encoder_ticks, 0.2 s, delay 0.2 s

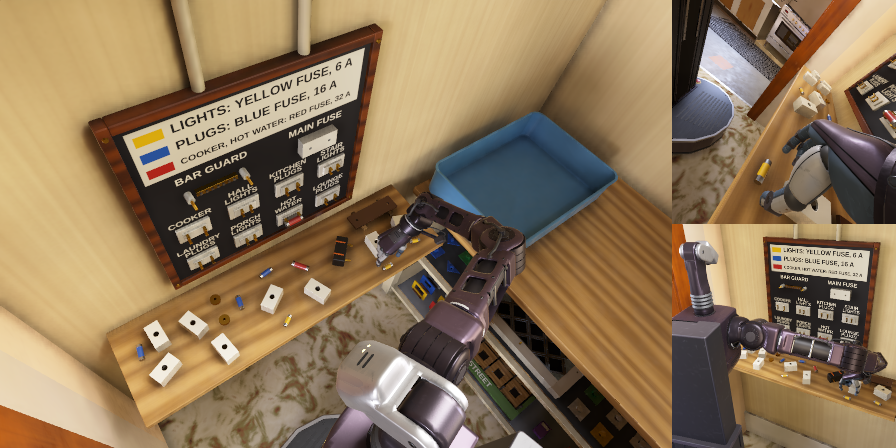R joints -18 81 -12 72 -47 65 71, 304 -470 840, 0 0 -100, 34 94 0, 36, tips 12 6 104, 13 72 105, 5 37 62, -8 33 55, -18 33 50. Torso joints 700. Base. Camera 95 136 1906, 31 -46 -83, -76 -65 8
1840,2975,1914,2873,1509,2786,2858,36,12,6,104,13,72,105,5,37,62,-8,33,55,-18,33,50,700,0,0,2048

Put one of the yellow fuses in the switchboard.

1895,2928,1883,2845,1454,2817,2833,27,12,11,104,13,65,105,5,37,62,-8,33,55,-17,33,50,700,0,0,2048
